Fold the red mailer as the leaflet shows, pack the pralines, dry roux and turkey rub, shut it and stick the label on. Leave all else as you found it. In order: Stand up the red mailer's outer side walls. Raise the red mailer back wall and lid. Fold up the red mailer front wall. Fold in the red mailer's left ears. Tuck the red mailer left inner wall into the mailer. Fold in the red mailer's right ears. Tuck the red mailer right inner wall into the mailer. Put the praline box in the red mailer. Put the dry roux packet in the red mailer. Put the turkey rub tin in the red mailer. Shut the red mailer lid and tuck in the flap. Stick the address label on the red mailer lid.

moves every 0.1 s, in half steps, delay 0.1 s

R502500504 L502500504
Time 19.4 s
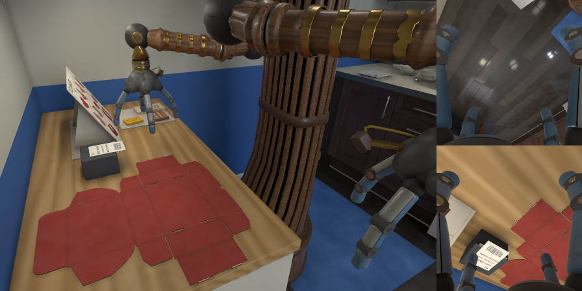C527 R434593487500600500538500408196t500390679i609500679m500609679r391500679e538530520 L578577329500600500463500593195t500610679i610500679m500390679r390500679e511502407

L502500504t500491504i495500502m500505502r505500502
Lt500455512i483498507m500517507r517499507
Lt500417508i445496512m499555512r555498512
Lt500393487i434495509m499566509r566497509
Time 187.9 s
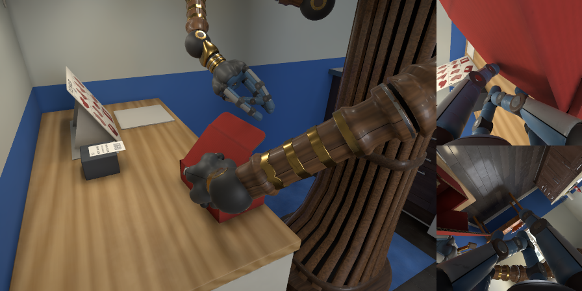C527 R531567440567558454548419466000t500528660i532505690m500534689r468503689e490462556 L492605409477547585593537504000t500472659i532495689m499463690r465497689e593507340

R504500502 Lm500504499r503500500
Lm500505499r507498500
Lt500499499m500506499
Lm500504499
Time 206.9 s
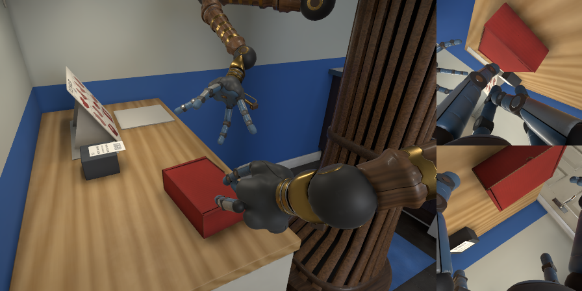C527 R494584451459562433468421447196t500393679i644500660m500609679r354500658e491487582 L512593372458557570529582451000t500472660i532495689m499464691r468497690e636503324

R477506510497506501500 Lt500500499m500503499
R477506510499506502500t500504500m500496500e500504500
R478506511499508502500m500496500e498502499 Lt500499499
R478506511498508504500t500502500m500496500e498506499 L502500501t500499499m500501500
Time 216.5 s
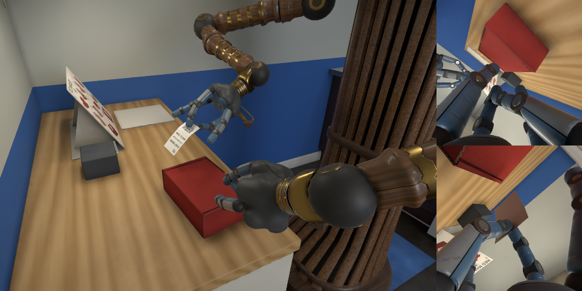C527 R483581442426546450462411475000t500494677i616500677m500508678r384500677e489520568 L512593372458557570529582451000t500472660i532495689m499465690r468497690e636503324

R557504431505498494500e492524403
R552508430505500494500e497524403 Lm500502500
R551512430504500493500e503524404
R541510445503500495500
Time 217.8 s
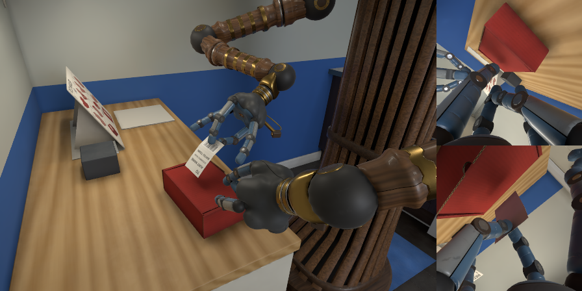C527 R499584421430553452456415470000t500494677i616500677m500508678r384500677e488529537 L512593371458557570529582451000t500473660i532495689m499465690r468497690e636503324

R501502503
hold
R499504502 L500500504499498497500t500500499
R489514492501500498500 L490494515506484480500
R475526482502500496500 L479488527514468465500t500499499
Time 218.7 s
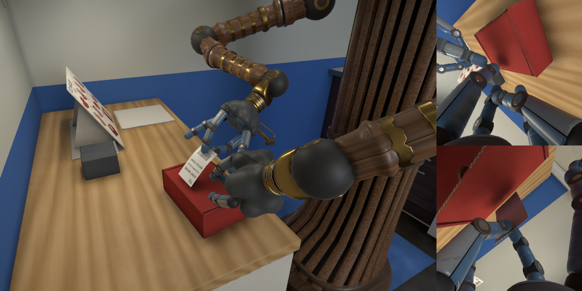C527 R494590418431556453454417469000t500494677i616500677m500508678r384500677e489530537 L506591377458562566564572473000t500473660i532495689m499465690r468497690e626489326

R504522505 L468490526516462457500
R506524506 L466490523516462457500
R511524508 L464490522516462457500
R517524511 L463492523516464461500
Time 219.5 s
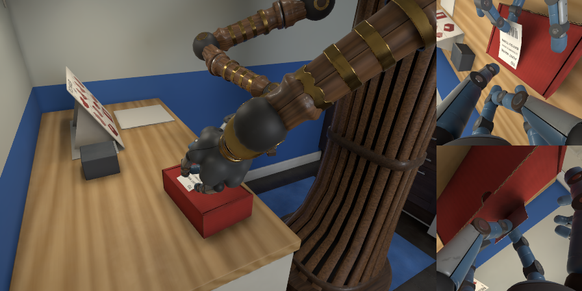C527 R497600420432557453453418468000t500494677i616500677m500508678r384500677e491536537 L492588390464570561593525526000t500473660i532495689m499465690r468497690e598470340

R507514504502500496500 L478520585500500500500
R504508502 L481524578
L485530558
L488536539
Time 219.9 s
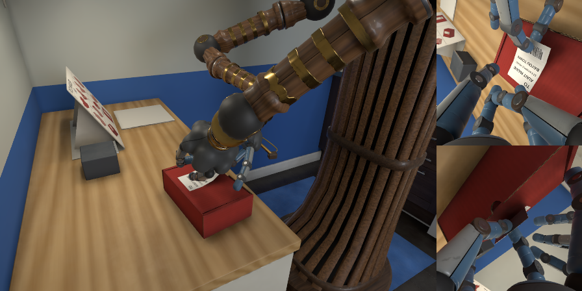C527 R498604420433559454451419467000t500494677i616500677m500508678r384500677e492538538 L486593407465571561594524526000t500473660i532495689m499465690r468497690e589472345

L492538520
R502500501t500509495i499500500m500484490 L497538510
Rt500503498m500494497 L502530501
R502498501t500499500i501500500m500501500 L504524500
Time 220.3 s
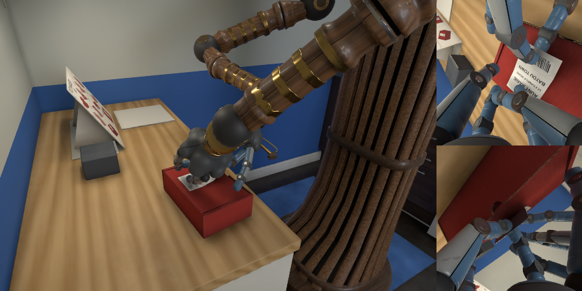C527 R498604420433559454451419467000t500494677i616500677m500508678r384500677e492538538 L484600413465571561593524526000t500473660i532495689m499465690r473496688e584479347

R500498500t500499500i501500500m500501500 Lr492502502
R498496499t500501500m500500499 Lr489503504
R498494499t500500499m500500499 Lr486504504
R498494499t500498500m500502500
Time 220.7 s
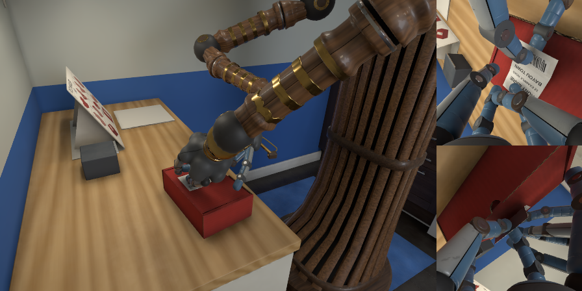C527 R498603420433559454451419467000t500492678i617500677m500510679r384500677e491538538 L484603412464571561593525526000t500473660i532495689m499465690r481494686e584481347

R496494498t500489501i509500495m500509500r490500495 Lr484505504
R496492498t500485500i517500490m500512500r483500491 L504506505r484505505
Rt500484501i520500488r483500490e495486497 Lr482506505
Rt500488500i519500487r486500490 Lr480506505
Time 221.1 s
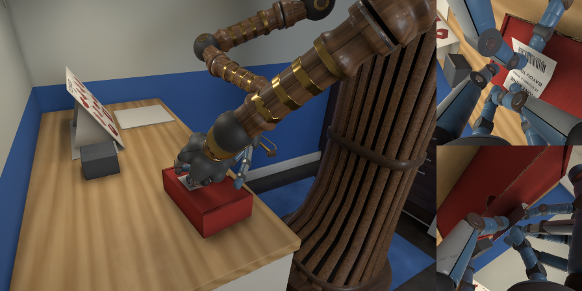C527 R497601420433559455451419467014t500483678i625500672m500516678r375500673e491537538 L484603412464571561593525526000t500473660i532495689m499465690r480494686e584481347

Rm500502501r489500492 Lr473507506
Rt500497500i508500494r489500491
Rt500501501 Lr471508507
Rt500503500i502500498r495500496 Lr470508507
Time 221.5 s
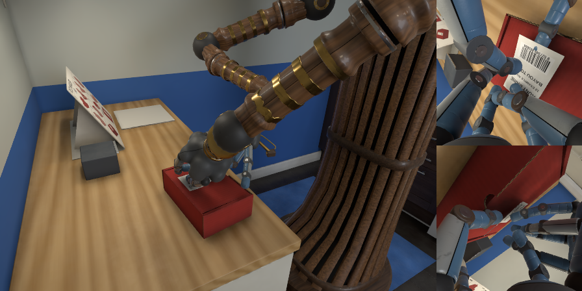C527 R497601420433559454451419467032t500471678i643500660m500522679r359500662e491535537 L484602412464571561593525526000t500473660i532495689m499465690r479495686e584481347

Rt500504500 L504510502r469508506
Rt500504500i501500499 Lr471509506
R504500502t500504500 Lr468509505
R510500507t500503500 Lr466509505
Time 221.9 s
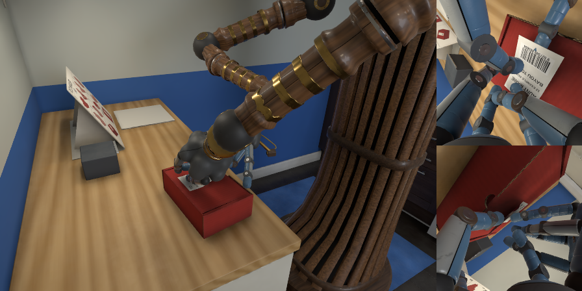C527 R497601420433559454451419467028t500475679i645500658m500522679r354500657e491536537 L484602412464571561593525526000t500473660i532495689m499465690r479495687e584480347

R517502511t500503500
R521502516 Lr460508506
R525500518t500503499 Lr458506506
R527500521 Lr457503506
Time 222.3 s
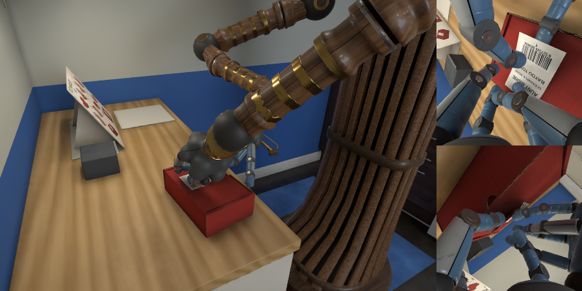C527 R499601422433559454451419467025t500477680i646500657m500522679r354500657e491537538 L484602413464570561593525526000t500473660i532495689m499465690r478500686e584480347

R529500527500498500500t500503498e499498511 Lr456502506
R531500536499496502500e497494523 Lr454501506
R526504545498494504500t500503498e497492537 Lm500503500r454500506
R514510550495492504500e499490549 Lr452499506
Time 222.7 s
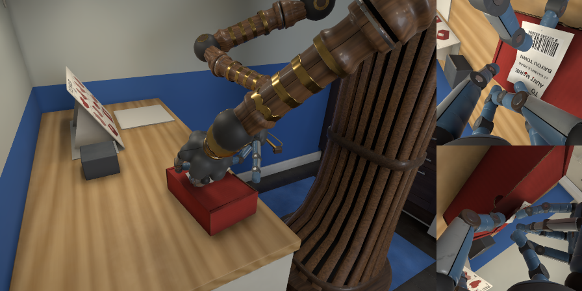C527 R503601426433557453453418467025t500477680i646500657m500522679r354500657e491537541 L484602413465571561593524526000t500473660i532495689m499465690r477505686e584480347

R496520546493494510500t500500499e501494550 Lr453498506
R488536536490498515500t500499501e505510537 Lt500499500r454497506
R485540524491500513500 Lr455496505
R485534508494500508500t500495503 Lt500499499m500504499r455495505
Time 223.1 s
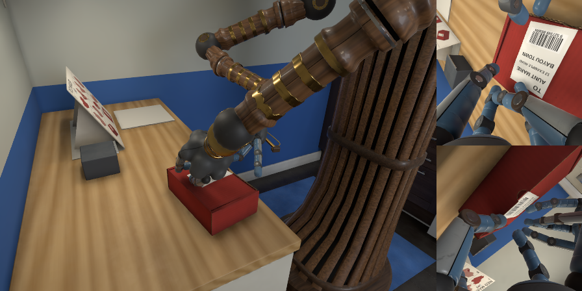C527 R504605436431550447460413470019t500483676i646500657m500522679r354500657e492538550 L484601413465571561593524526000t500473661i532495689m499463691r475502687e584480347

R483526498t500488506 Lt500500499r455494504
Rt500483509 Lr458495504
R488512496t500478512 Lt500499499m500502499r457496504
Rt500475513 Lm500502499r454496504
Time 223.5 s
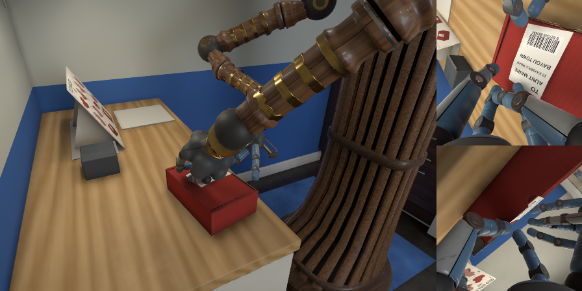C527 R503608437430545445464411473009t500493670i646500657m500522679r354500657e493540552 L485601413465571561593524526000t500474661i532495689m499464691r476498688e584480347

Rt500471514 Lm500503499r453496504
Rt500484506 Lt500499499m500502500r452497504
Rt500493502 Lm500501500r451498504
Rt500499500 Lm500502499r448499504
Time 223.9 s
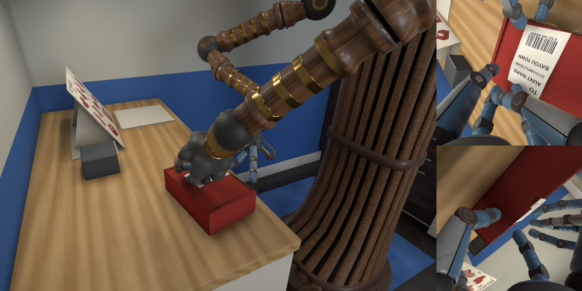C527 R501610437429546446463411473037t500466684i646500657m500522679r354500657e493540552 L484602413465571561593524526000t500473660i532495689m499464690r476495687e584480347

Rt500504499 L502508501t500499499m500504499r447499504
R504502502t500511496 L502494501m500502500r446500503
R507502504t500512495 L503484499t500499499r446500502
R507502504t500510496 L505484498r452501502
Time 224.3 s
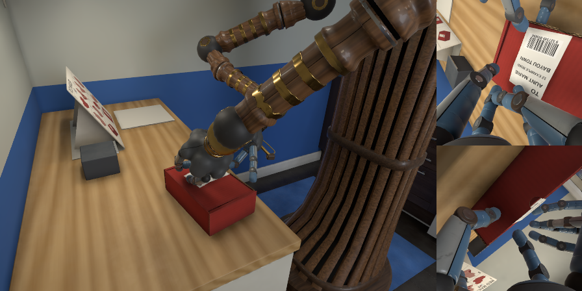C527 R501609437429546446463411473034t500469683i646500657m500522679r354500657e493540552 L484600414465570562593524526000t500473660i532495689m499464690r467494689e584479347

R507502504 L515492506m500504499r463502501
L526498516r471504501
R504500502 L529502518r474506500
L523504512r480507500
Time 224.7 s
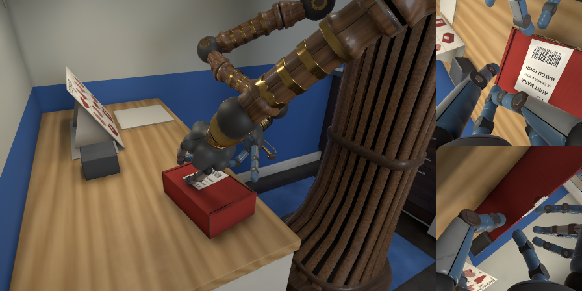C527 R502610437430546446463411473024t500478679i646500657m500522679r354500657e493541553 L486596416464570561593525526000t500473660i532495689m499464690r446486691e585475347

R504502502 Lr484516500
Lr486511500
Lr490519501
L507508504r495515501
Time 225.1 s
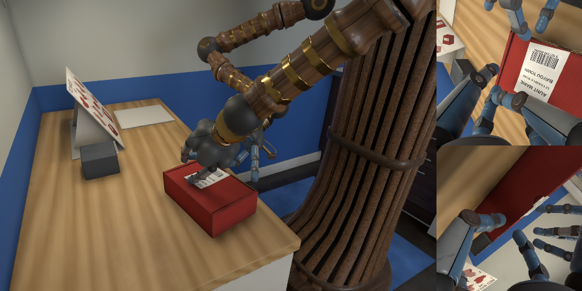C527 R503610438430546446463411473024t500479679i646500657m500522679r354500657e493541553 L488596417463571560593526526000t500473660i532495689m499465690r442484691e586474347

Lr497522501
R503502499 Lr499518501
Lr497518500
Lr499518500
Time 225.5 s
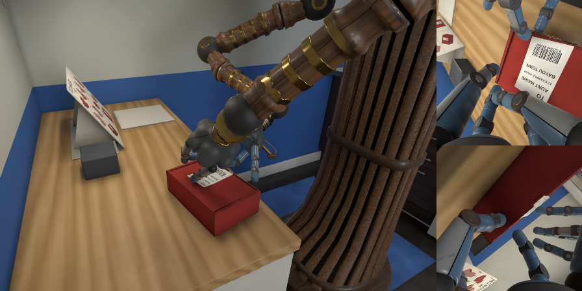C527 R503610437430546446463411473024t500479679i646500657m500522679r354500657e493541553 L488596416463571560593526526000t500473660i532495689m499465690r448492692e586473347

Lr498519500
Rt500499500 Lr500519500
L508506506r504518499
L502506496r507518499
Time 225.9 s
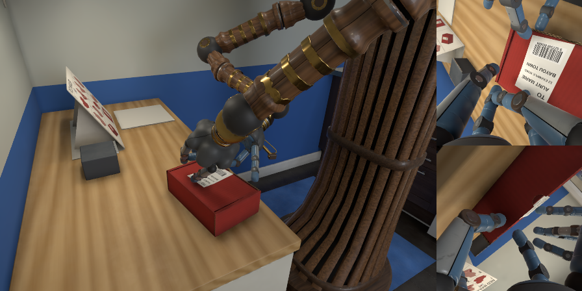C527 R503610438430546446463411472024t500479679i646500657m500522679r354500657e493541553 L488596416463571560593526526000t500473660i532495689m499465690r449495692e586473347

L495504484
L494502481506492492500r508514498
L496498486509482487500m500502499r513511497
Rt500500501 L498496495511476483500r512510497
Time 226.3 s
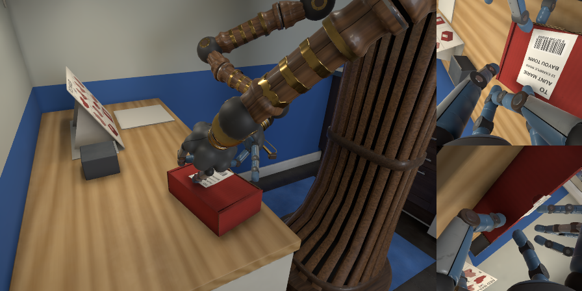C527 R503610437430546446463411472024t500478678i646500657m500522679r354500657e493541553 L486596413463571560593524528000t500473660i532495689m499465690r457506692e586474347

L500494500512474481500r509508498
L500492504512472481500m500501500r508506498
L501490507514472482500m500498501r506504498
L503494508511480488500m500499500r504503499
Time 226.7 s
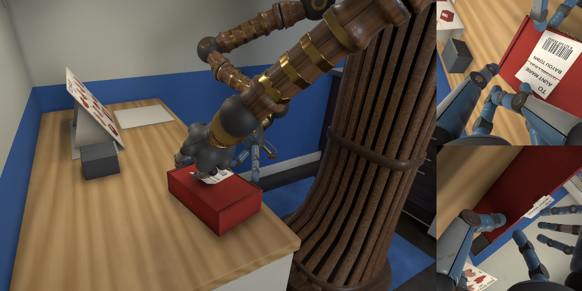C527 R503610438430546446463411472024t500479679i646500657m500522679r354500657e493541553 L484595411461571558588510547000t500472660i532495689m499465690r465507690e585471348

Lt500499499m500501500r503501499
R501502498 Lr503499499
Lt500498499m500502500r502498499
Lm500503500r501497499
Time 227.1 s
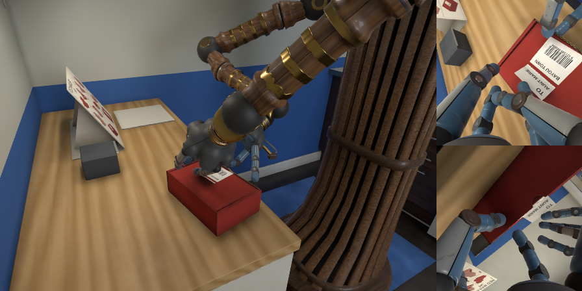C527 R503610438430546446463411472024t500478679i646500657m500522679r354500657e494541553 L484594411459571557584503555000t500472659i532495689m499463690r470507689e585469349

Lm500504499r500496500
R503500499 Lt500499499m500506499r501495500
R509492505502500501500 L502504501r502494499e490520502
R516478513504498497500t500500499e490478502 L502510501500500500500r502493500e488524498
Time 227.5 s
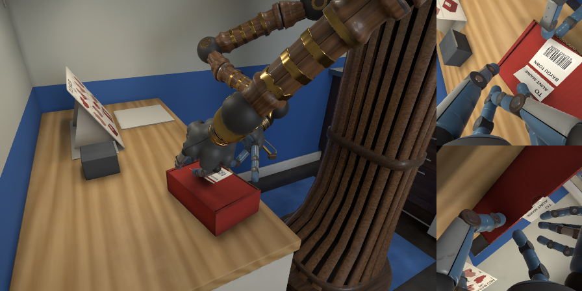C527 R503609437430546446463411472024t500478679i646500657m500522679r354500657e494541552 L484594412460571558584503555000t500472660i532495689m499463690r469502689e585470349

R517464507508494489500e481452506 L503512499t500496497r498496501e487524502
R510456494517492480500e475432505 L503512499m500504499e486522504
R505462482522492475500e474430498 L504512497t500500499
R501476473521494473500e477434483 L501510498r499501500
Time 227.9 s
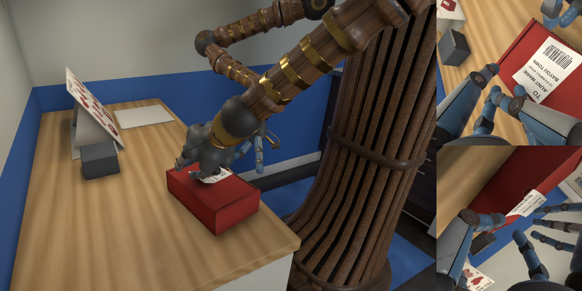C527 R505603438435555447458417465024t500478678i646500657m500522679r354500658e490533553 L484596412460571558584503555000t500471660i532495689m499463691r469496690e585472348

R489488460522498471500e480440465 L501508498t500500499
R476494447524502472500e482444448 L503504499t500502502
R471498444522504475500e488456442 L504504500t500503502
R473504452518502478500e493466449 Lr498502500
